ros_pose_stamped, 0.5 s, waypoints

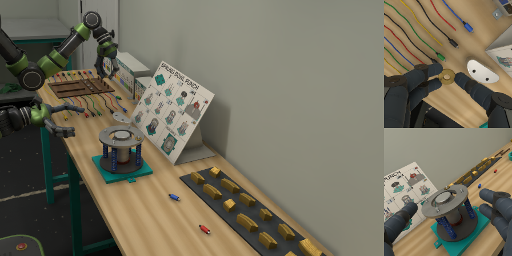R 343 -224 186, 85 -53 -7, -52 -79 -33, 86, tips 0 -52 146, 12 51 146, -12 51 147. L 582 174 188, -1 2 -100, 61 -79 -2, 16, tips 0 17 145, 12 -16 146, -12 -15 146. Base. Camera 64 -1441 783, 46 77 -44, 87 -48 9
right_pose: {position: {x: 0.3433, y: -0.2238, z: 0.1865}, orientation: {x: 0.659, y: -0.315, z: 0.678, w: 0.077}}
right_gripper: {position: 0.0856}
right_thumb: {thumb_x: 0.0000, thumb_y: -0.0518, thumb_z: 0.1455}
right_index: {index_x: 0.0115, index_y: 0.0506, index_z: 0.1464}
right_middle: {middle_x: -0.0115, middle_y: 0.0511, middle_z: 0.1467}
left_pose: {position: {x: 0.5816, y: 0.1744, z: 0.1880}, orientation: {x: -0.947, y: -0.321, z: 0.002, w: 0.009}}
left_gripper: {position: 0.0156}
left_thumb: {thumb_x: 0.0000, thumb_y: 0.0174, thumb_z: 0.1446}
left_index: {index_x: 0.0115, index_y: -0.0157, index_z: 0.1461}
left_middle: {middle_x: -0.0115, middle_y: -0.0150, middle_z: 0.1462}
base: {forward: 0.0000, left: 0.0000, turn_left: 0.000}

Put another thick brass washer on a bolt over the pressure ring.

right_pose: {position: {x: 0.3433, y: -0.2241, z: 0.1864}, orientation: {x: 0.659, y: -0.315, z: 0.679, w: 0.077}}
right_gripper: {position: 0.0859}
right_thumb: {thumb_x: 0.0000, thumb_y: -0.0520, thumb_z: 0.1455}
right_index: {index_x: 0.0115, index_y: 0.0510, index_z: 0.1464}
right_middle: {middle_x: -0.0115, middle_y: 0.0511, middle_z: 0.1461}
left_pose: {position: {x: 0.5521, y: -0.0356, z: 0.2068}, orientation: {x: -1.000, y: -0.020, z: -0.001, w: 0.009}}
left_gripper: {position: 0.0003}
left_thumb: {thumb_x: 0.0000, thumb_y: 0.0110, thumb_z: 0.1427}
left_index: {index_x: 0.0115, index_y: -0.0096, index_z: 0.1442}
left_middle: {middle_x: -0.0115, middle_y: -0.0095, middle_z: 0.1444}
